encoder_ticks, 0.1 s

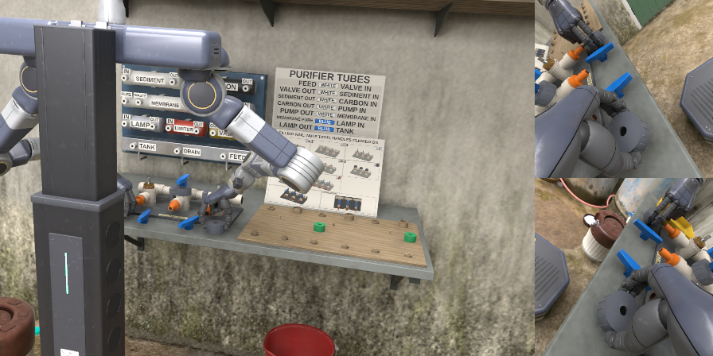R joints 76 54 -111 96 87 -61 -72, 348 -170 26, 0 0 -100, -2 100 0, 50, tips 15 12 125, 24 77 125, 6 76 125, -10 43 56, -22 42 51. L joints 83 39 -104 98 72 -74 -72, 343 161 27, 0 0 -100, -1 100 0, 50, tips 15 -14 124, 24 -79 126, 6 -79 125, -10 -43 56, -22 -41 51. Torso joints 642. Base. Camera -1054 -605 582, 95 19 -26, 21 -97 7
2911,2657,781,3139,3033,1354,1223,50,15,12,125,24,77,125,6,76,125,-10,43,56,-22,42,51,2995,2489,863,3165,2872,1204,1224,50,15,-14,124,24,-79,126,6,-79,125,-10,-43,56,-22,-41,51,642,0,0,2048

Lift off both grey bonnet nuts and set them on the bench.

2909,2647,775,3127,3028,1360,1215,35,16,32,122,23,67,124,6,66,123,-10,43,55,-21,41,52,2998,2480,851,3146,2864,1218,1210,36,17,-33,121,23,-69,124,6,-69,123,-10,-42,56,-21,-41,51,642,0,0,2048
